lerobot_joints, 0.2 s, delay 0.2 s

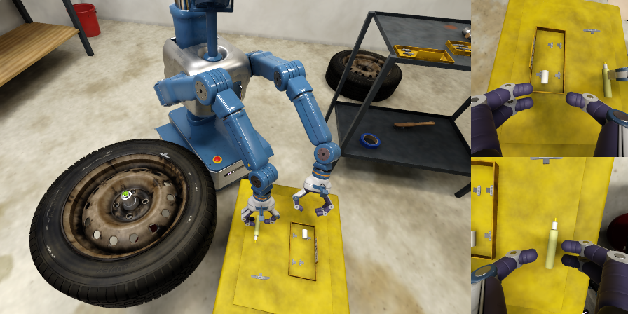R joints 127 -10 76 -2 -39 135, 666 -174 403, 21 -10 -97, -57 -82 -4, 33, tips 0 -26 130, 12 24 131, -12 24 131. L joints 117 -15 53 39 -41 37, 746 -10 442, 35 -41 -84, -69 -72 7, 45, tips 0 31 129, 12 -31 131, -12 -30 131. Torso joints 189. Camera 914 -479 1239, -52 38 -77, 56 83 3
{"right_j1.pos": 127.3, "right_j2.pos": -9.8, "right_j3.pos": 76.2, "right_j4.pos": -2.2, "right_j5.pos": -38.7, "right_j6.pos": 135.5, "right_grip.pos": 26, "right_thumb_x.pos": 0.0, "right_thumb_y.pos": -25.7, "right_thumb_z.pos": 129.5, "right_index_x.pos": 11.5, "right_index_y.pos": 24.4, "right_index_z.pos": 130.8, "right_middle_x.pos": -11.5, "right_middle_y.pos": 24.4, "right_middle_z.pos": 130.9, "left_j1.pos": 117.3, "left_j2.pos": -15.0, "left_j3.pos": 53.1, "left_j4.pos": 39.2, "left_j5.pos": -40.9, "left_j6.pos": 37.1, "left_grip.pos": 35, "left_thumb_x.pos": 0.0, "left_thumb_y.pos": 31.3, "left_thumb_z.pos": 129.3, "left_index_x.pos": 11.5, "left_index_y.pos": -30.5, "left_index_z.pos": 130.9, "left_middle_x.pos": -11.5, "left_middle_y.pos": -30.3, "left_middle_z.pos": 131.0, "t1.pos": 188.7}

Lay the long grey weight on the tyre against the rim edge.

{"right_j1.pos": 128.2, "right_j2.pos": -5.3, "right_j3.pos": 77.0, "right_j4.pos": -1.9, "right_j5.pos": -30.8, "right_j6.pos": 115.0, "right_grip.pos": 26, "right_thumb_x.pos": 0.0, "right_thumb_y.pos": -25.7, "right_thumb_z.pos": 130.0, "right_index_x.pos": 11.5, "right_index_y.pos": 24.5, "right_index_z.pos": 130.7, "right_middle_x.pos": -11.5, "right_middle_y.pos": 24.6, "right_middle_z.pos": 130.8, "left_j1.pos": 119.8, "left_j2.pos": -12.6, "left_j3.pos": 54.8, "left_j4.pos": 41.6, "left_j5.pos": -47.2, "left_j6.pos": 33.3, "left_grip.pos": 37, "left_thumb_x.pos": 0.0, "left_thumb_y.pos": 32.3, "left_thumb_z.pos": 129.4, "left_index_x.pos": 11.5, "left_index_y.pos": -31.6, "left_index_z.pos": 130.8, "left_middle_x.pos": -11.5, "left_middle_y.pos": -31.4, "left_middle_z.pos": 130.9, "t1.pos": 188.7}
